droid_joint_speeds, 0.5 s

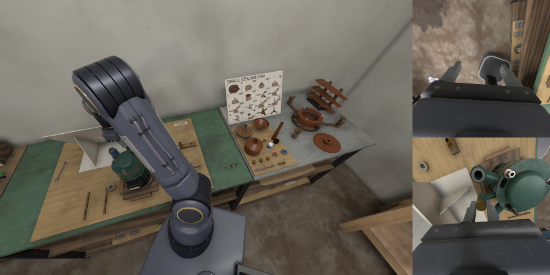R joints -10 29 -42 93 1 56 138, 453 -393 226, 0 0 -100, -26 96 0, 23. L joints -34 32 -77 86 16 73 -26, 436 400 324, 0 -1 -100, 26 -96 1, 92. Torso joints 565. Base. Head -76 52. Camera -9 -74 792, 14 -60 -78, -97 -24 0

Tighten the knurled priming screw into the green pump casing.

[0.00, 0.00, 0.00, 0.00, 0.00, 0.01, 0.00, 0.65, 0.00, 0.00, 0.00, 0.00, 0.00, 0.00, 0.00, 0.16, 0.000, 0.000, 0.000, 0.000, 0.00, 0.00]
